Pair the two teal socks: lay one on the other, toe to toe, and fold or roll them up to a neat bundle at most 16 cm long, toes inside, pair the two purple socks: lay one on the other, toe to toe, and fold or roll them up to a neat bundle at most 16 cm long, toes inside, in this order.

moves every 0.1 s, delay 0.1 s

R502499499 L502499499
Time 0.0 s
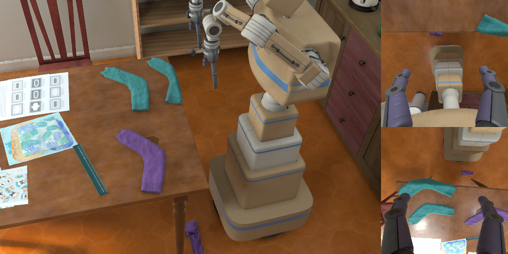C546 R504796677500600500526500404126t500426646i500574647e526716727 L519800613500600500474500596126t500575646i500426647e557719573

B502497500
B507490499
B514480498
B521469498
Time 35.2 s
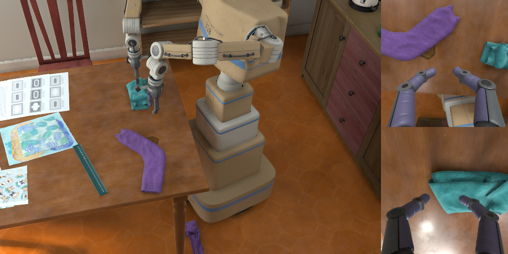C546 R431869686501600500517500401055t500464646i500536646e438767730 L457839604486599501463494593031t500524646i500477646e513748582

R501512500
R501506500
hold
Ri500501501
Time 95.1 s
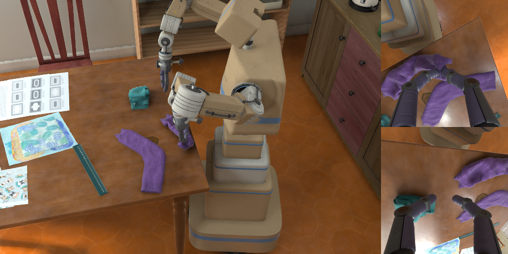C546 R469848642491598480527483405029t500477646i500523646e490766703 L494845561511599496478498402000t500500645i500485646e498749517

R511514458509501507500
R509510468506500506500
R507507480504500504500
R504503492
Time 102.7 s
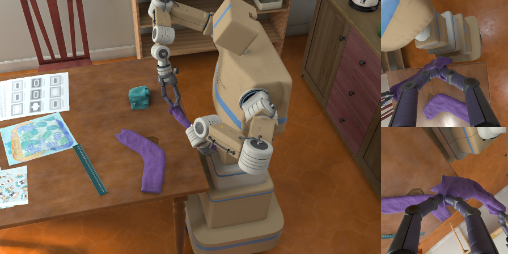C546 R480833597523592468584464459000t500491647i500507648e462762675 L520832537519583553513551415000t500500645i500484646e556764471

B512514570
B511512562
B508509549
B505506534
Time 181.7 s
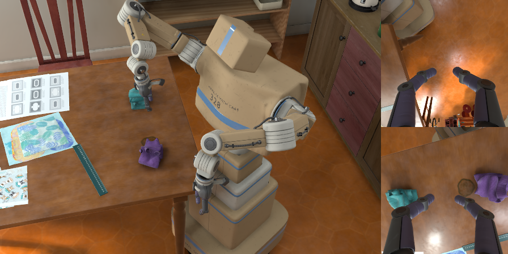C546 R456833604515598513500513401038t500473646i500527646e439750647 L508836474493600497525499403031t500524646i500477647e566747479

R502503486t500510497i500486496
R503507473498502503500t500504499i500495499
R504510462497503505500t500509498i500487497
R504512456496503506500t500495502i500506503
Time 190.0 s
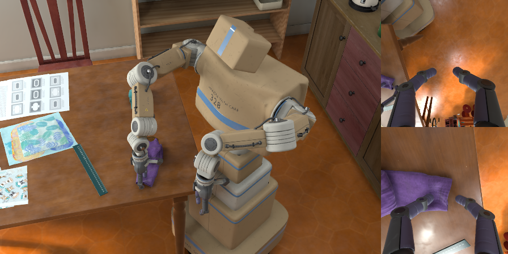C546 R451872527504600497488497401041t500471646i500529646e454776580 L508836474493600497525499403031t500524646i500477647e566747479

R500476491493500503500
R502465503493500508500
R503461517496501508500
R504465531500501504500e490469524
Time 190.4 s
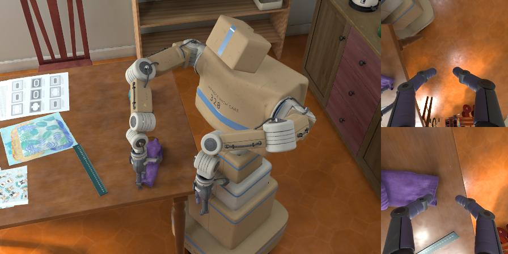C546 R451862525499599488489488401041t500471646i500529646e450767585 L508836474493600497525499403031t500524646i500477647e566747479

R505472540504500500500
R506477546506500498500
R506479548507500498500
R507482551507500498500
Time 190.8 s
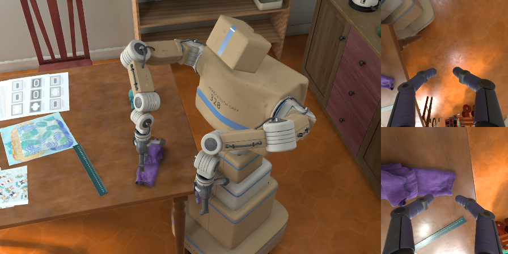C546 R453851541498600492488492401041t500471646i500528646e445757597 L508836474493600497525499403031t500524646i500477647e566747479

R507487553506500498500
R507493554504500498500e488491535
R508498555503500498500
R507500548
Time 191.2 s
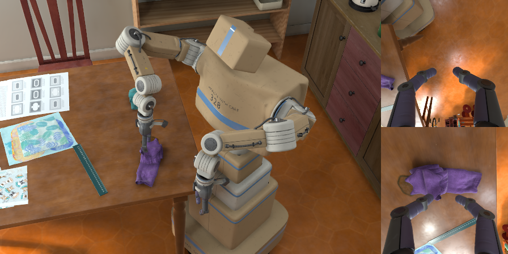C546 R455846562499600498489497401041t500471646i500528646e440753613 L508836474493600497525499403031t500524646i500477647e566747479

R505501535
R503500520
R502500509
hold
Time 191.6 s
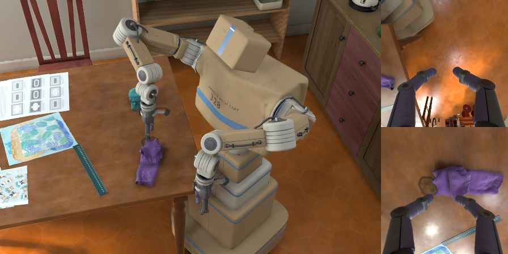C546 R457847575500600499488499401041t500471646i500528646e437753620 L508836474493600497525499403031t500524646i500477647e566747479

hold
R501498501501500500500
hold
hold
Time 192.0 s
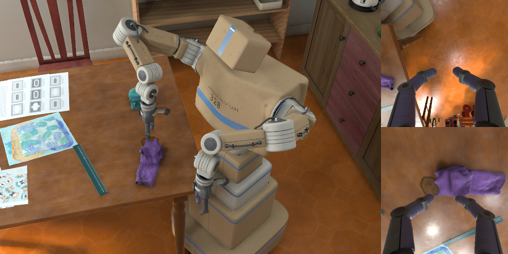C546 R457847575500600500488500401041t500471646i500528646e438753620 L508836474493600497525499403031t500524646i500477647e566747479

R497500497t500503499i500496499
R491502492t500512497i500483495
R482505485t500504499i500494499
R474507478t500512497i500482495
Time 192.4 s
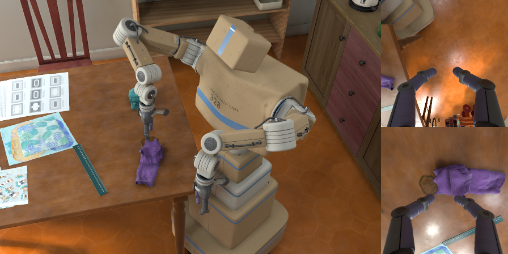C546 R454848572501600500488500401025t500478644i500520644e437754618 L508836474493600497525499403031t500524646i500477647e566747479

R471507475t500496502i500507503e502507481
R472507476t500495502
R478505482
R487503489
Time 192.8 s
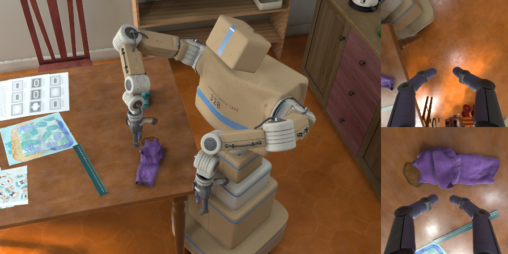C546 R442851562501600500488501401029t500476646i500522646e438757611 L508836474493600497525499403031t500524646i500477647e566747479

R494500495
hold
hold
hold
hold
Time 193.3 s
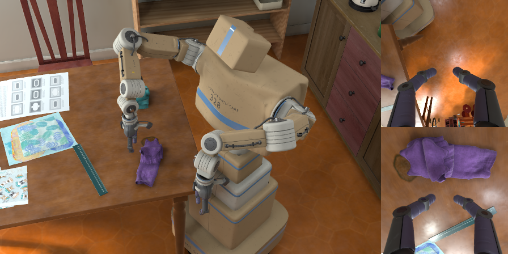C546 R440852560500600500488500401033t500475646i500525647e438758610 L508836474493600497525499403031t500524646i500477647e566747479

hold
R501499500
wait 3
R504499499503500500500
R508500496506500499500
R514502493511500498500
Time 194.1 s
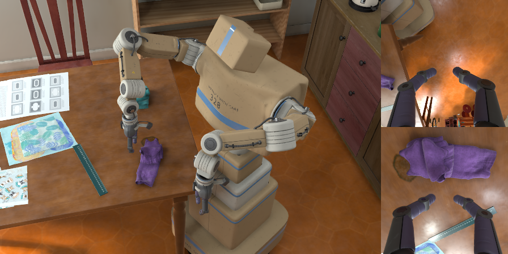C546 R440852560501600502488502401033t500475646i500525647e440758606 L508836474493600497525499403031t500524646i500477647e566747479

R519504491515500497500
R521506491517500497500
R521508493517500497500
R518513499513500498500
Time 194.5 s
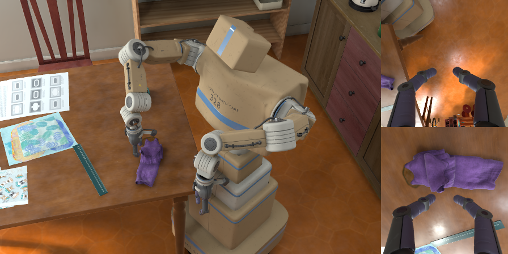C546 R448854556505597523489524403033t500475646i500525647e450762587 L508836474493600497525499403031t500524646i500477647e566747479

R514517504508500499500
R508516508504500500500
R503513508
R501511506501500501500
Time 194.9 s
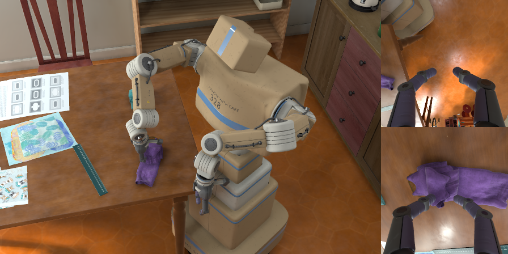C546 R452861558506594534489534407033t500475646i500525647e453768582 L508836474493600497525499403031t500524646i500477647e566747479

R501509505
R501505503
R501501502500500500500
R500499502
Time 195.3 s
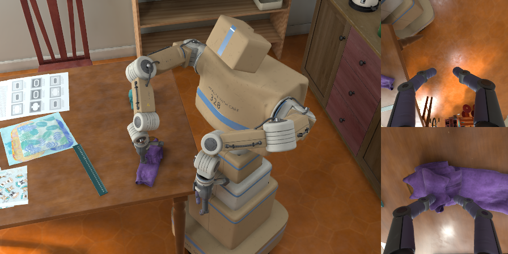C546 R453865559505594535489535407033t500475646i500525647e453770582 L508836474493600497525499403031t500524646i500477647e566747479

hold
hold
hold
Rt500505500i500495500
hold
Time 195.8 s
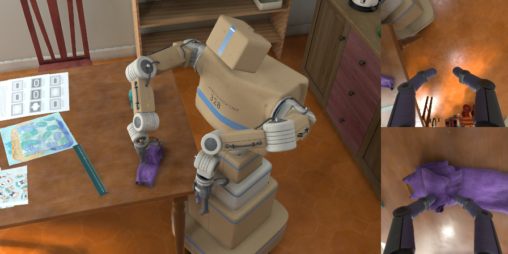C546 R452864559505594535489535407032t500476646i500524647e453770582 L508836474493600497525499403031t500524646i500477647e566747479

Rt500505500i500495500
R501499501t500505500i500495500
Rt500505500i500495500
Rt500505500i500495500
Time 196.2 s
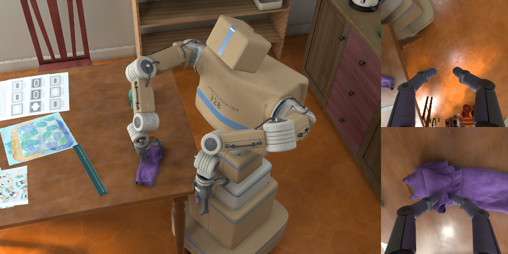C546 R452864559505594535489535407018t500483646i500518647e453770582 L508836474493600497525499403031t500524646i500477647e566747479

Rt500505500i500495500
Rt500505500i500495500
Rt500505500i500494500
Rt500505500i500494500
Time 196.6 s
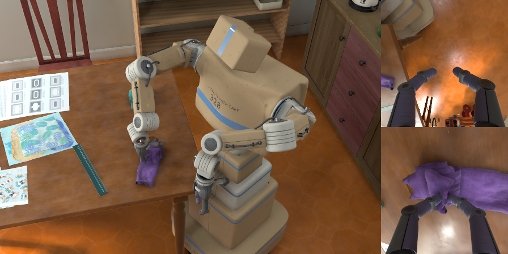C546 R452865559505594535489535407007t500489646i500512647e453770582 L508836474493600497525499403031t500524646i500477647e566747479

Rt500505500i500494500
Rt500505500i500494499
Rt500506500i500492499
Rt500507499
Rt500509496i500486494
Rt500522488i500467481
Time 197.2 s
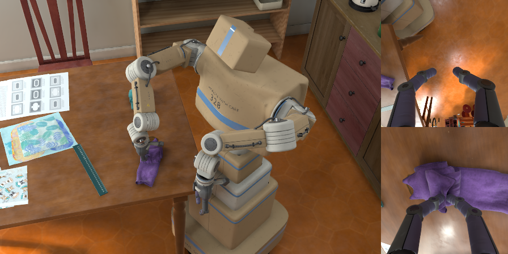C546 R452864559505594535489535407000t500494647i500510649e453770582 L508836474493600497525499403031t500524646i500477647e566747479

Rt500532479i500454466
Rt500535476i500451461
Rt500534476
hold
hold
hold
hold
R500499502
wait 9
R500494503498500500500
R500488505495500501500
R499482508492499502500e485481524
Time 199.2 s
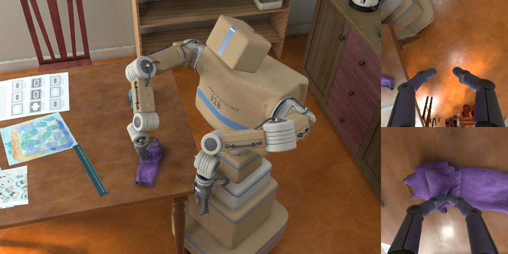C546 R452863560505594533489533406000t500494647i500510648e450768585 L508836474493600497525499403031t500524646i500477647e566747479

R499478511489498502500e482477533
R500480515487496501500e480478540
R500484517486493500500t500533477e478485545
R500488520485491500500e478491549
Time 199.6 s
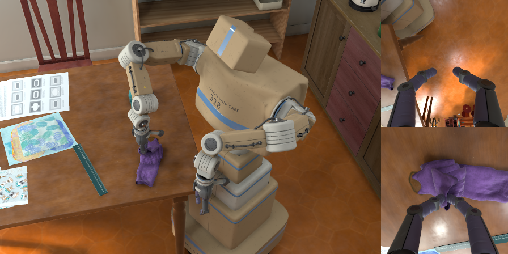C546 R452856564502598517493517402000t500494647i500510649e442759601 L508836474493600497525499403031t500524646i500477647e566747479

R500492522484490500500e481495551
R500498525485489500500e483501552
R500503527487488501500
R501507524490490501500
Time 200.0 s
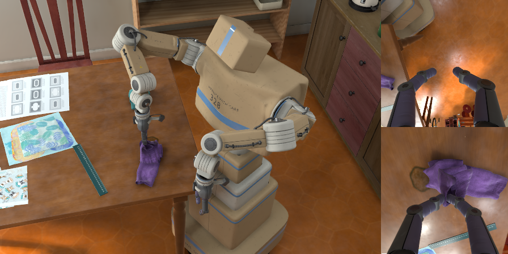C546 R451854572500600495508495400000t500495646i500510648e434758623 L508836474493600497525499403031t500524646i500477647e566748479

R501509520491492501500
R501511515493494501500
R501510511496496501500
R501505506498498501500
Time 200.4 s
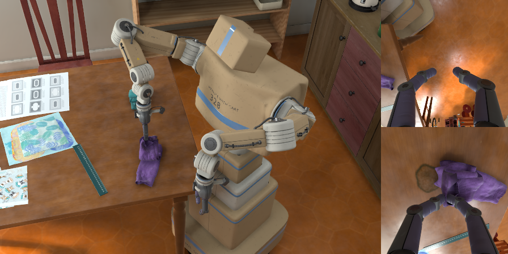C546 R451858580500599483518484403000t500495646i500510648e431764635 L508836474493600497525499403031t500524646i500477647e566748479

hold
hold
hold
hold
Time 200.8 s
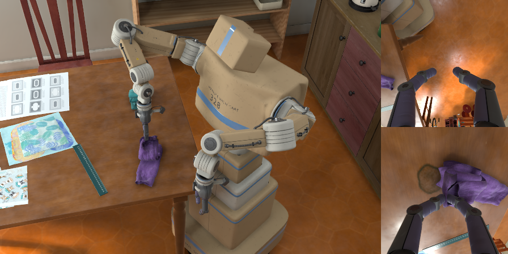C546 R451859580499598482520483403000t500495646i500510648e431764636 L508836474493600497525499403031t500524646i500477647e566748479

hold
R501499499
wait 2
R502498500
hold
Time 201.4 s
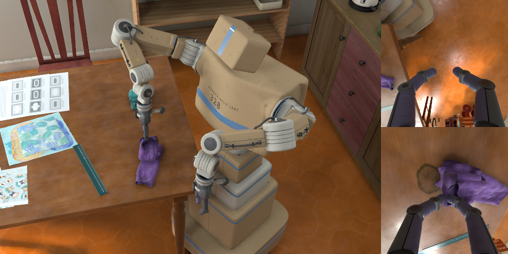C546 R451860580499598482520483403000t500495646i500510648e431764635 L508836474493600497525499403031t500524646i500477647e566748479

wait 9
Rt500529481i500455467
Rt500512491i500475484
Rt500491499i500501496
Rt500483500i500512498
Rt500483501i500515500
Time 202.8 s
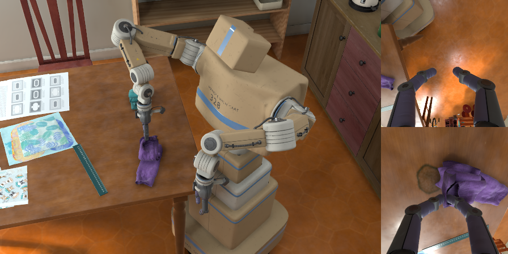C546 R451859580499598482520483403003t500490645i500509646e431764635 L508836474493600497525499403031t500524646i500477647e566748479

Ri500513501
Rt500497500i500505500
Rt500501500
Ri500499500
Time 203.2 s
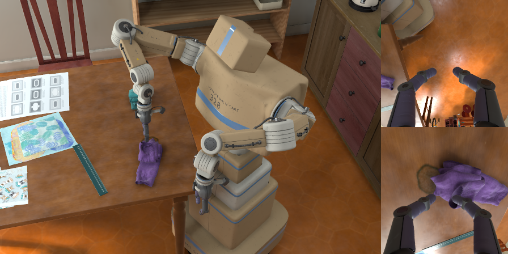C546 R451859580499598482520483403030t500476646i500523646e431764635 L508836474493600497525499403031t500524646i500477647e566748479

hold
hold
hold
R501498503
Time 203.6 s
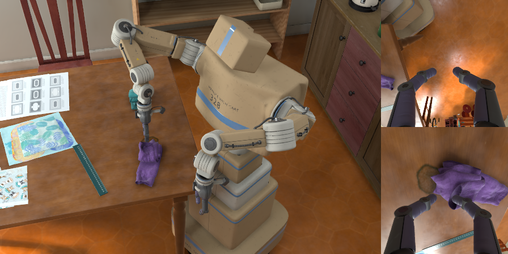C546 R451859580499598482520483403028t500477646i500522646e431764635 L508836474493600497525499403031t500524646i500477647e566748479

R502498506501500499500
R503495508502500498500
R503488508504502498500
R503481504505504499500
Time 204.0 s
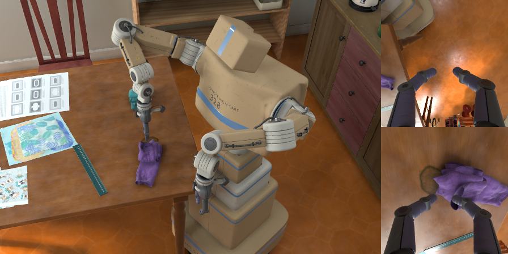C546 R451858583501599484519484403028t500477646i500522646e432763637 L508836474493600497525499403031t500524646i500477647e566748479

R504477497507506500500
R504479488508507501500
R504483479508508500500
R504488477506508500500
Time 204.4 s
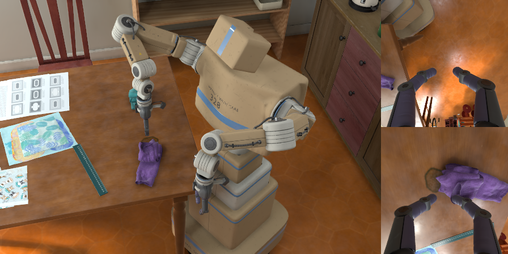C546 R452850580500600494510494401028t500477646i500522646e435756628 L508836474493600497525499403031t500524646i500477647e566748479

R503492482505506500500
R502496490503504500500
R502498496
hold
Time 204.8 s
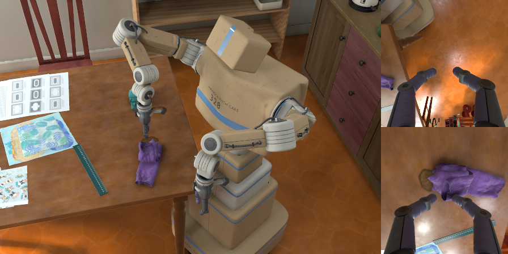C546 R453848574500600500502500400028t500477646i500522646e437754620 L508836474493600497525499403031t500524646i500477647e566748479

hold
hold
R500506502497500500500
R500514503494501500500
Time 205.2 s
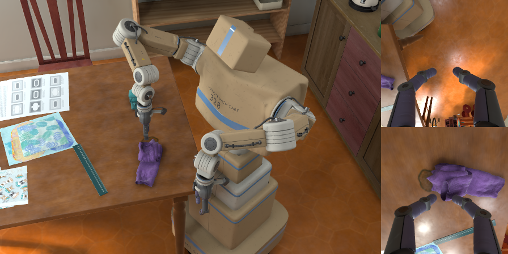C546 R453849574500600499502499400028t500477646i500522646e436755621 L508836474493600497525499403031t500524646i500477647e566748479

R500522504491501500500
R499526504490501501500
R499523502493501501500
R500518500
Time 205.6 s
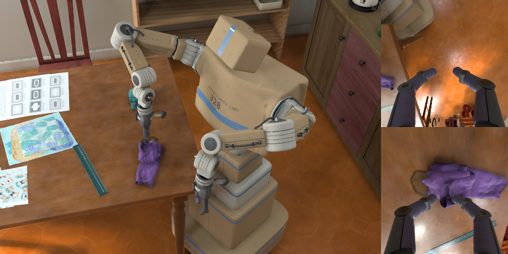C546 R452859575500599487501487401028t500477646i500522646e432763626 L508836474493600497525499403031t500524646i500477647e566748479

R501513498
R501511499
R501506500
R501501500
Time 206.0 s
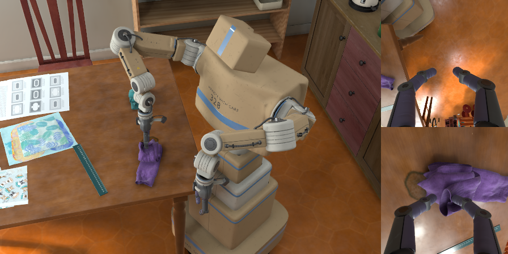C546 R452864574500599487501487401028t500477646i500522646e431767624 L508836474493600497525499403031t500524646i500477647e566748479

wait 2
Rt500505500i500496500
hold
Rt500505500i500496500
Rt500505500i500496500
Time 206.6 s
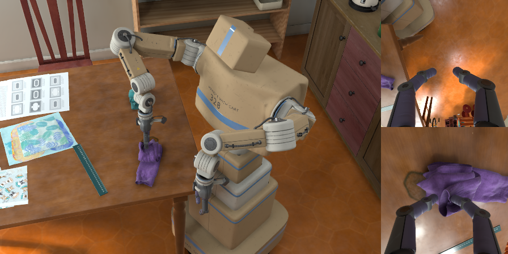C546 R452864574500599487501487401021t500482646i500519646e431767624 L508836474493600497525499403031t500524646i500477647e566748479

Rt500505500i500496500
Rt500505500i500496500
Rt500505500i500496500
Rt500505500i500496500
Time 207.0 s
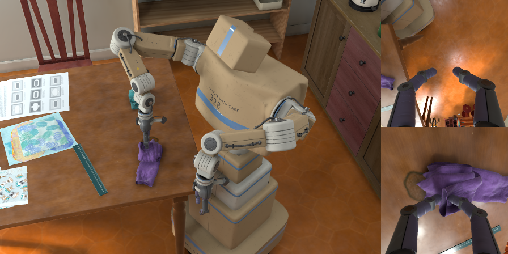C546 R452864574500599487501487401010t500488646i500515646e431767624 L508836474493600497525499403031t500524646i500477647e566748479

Rt500505500i500495500
Rt500505500i500495500
Rt500505500i500495500
Rt500505500i500495500
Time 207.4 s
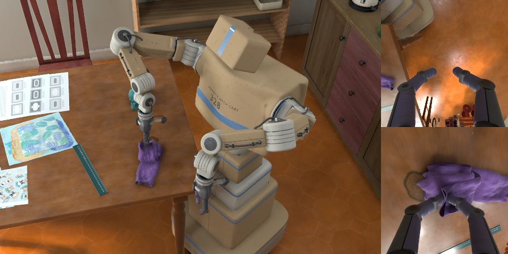C546 R452864574500599487501487401001t500493646i500511647e431767624 L508836474493600497525499403031t500524646i500477647e566748479

Rt500506499i500493499
Ri500492499
Rt500515493i500479490
Rt500526484i500463476
Rt500535475i500453462
hold
Ri500453463
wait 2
R501491497501500500500
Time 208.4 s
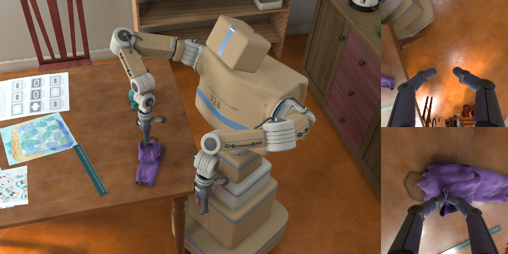C546 R452864574500599487501487401000t500495647i500510648e431767624 L508836474493600497525499403031t500524646i500477647e566748479

R502482493502500500500
R502475484504501500500
R502473475506503500500
R502476464507504499500e519482458
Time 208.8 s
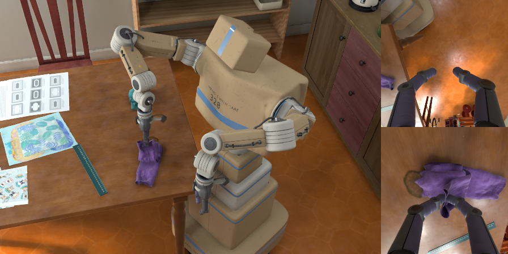C546 R453855568500600492499492400000t500495647i500510648e435761617 L508836474493600497525499403031t500524646i500477647e566748479

R502483458508505499500
R501493455507505500500
R502503454505505500500
R501512458503504501500
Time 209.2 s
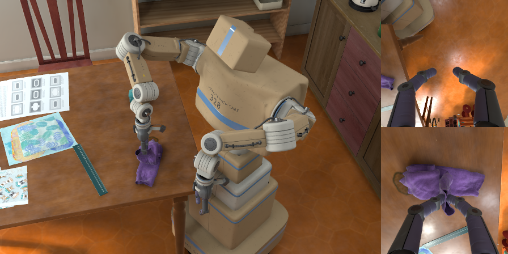C546 R453852550501600503492503400000t500495647i500510648e444759597 L508836474493600497525499403031t500524646i500477647e566748479

R501517463502503501500
R500521470500502500500
R500523476498501499500
R499524482497501499500
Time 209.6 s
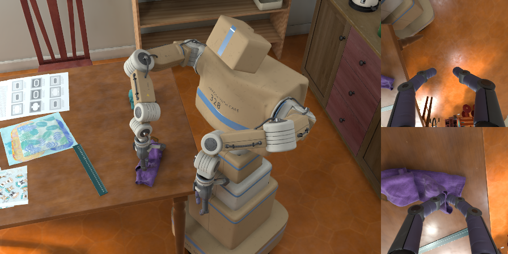C546 R454861536502600504489505401000t500495647i500510648e452767584 L508836474493600497525499403031t500524646i500477647e566747479

R500522486496500499500
R500518490496500500500
R500514492497500500500
R500508496498500500500
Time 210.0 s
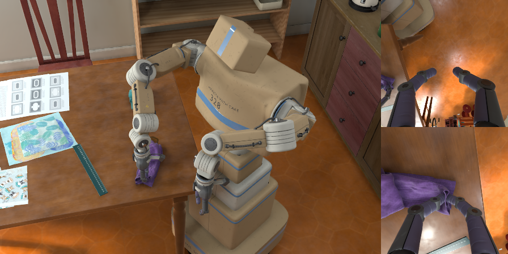C546 R454869531503600500489501401000t500495647i500510648e453774581 L508836474493600497525499403031t500524646i500477647e566747479

hold
hold
hold
hold
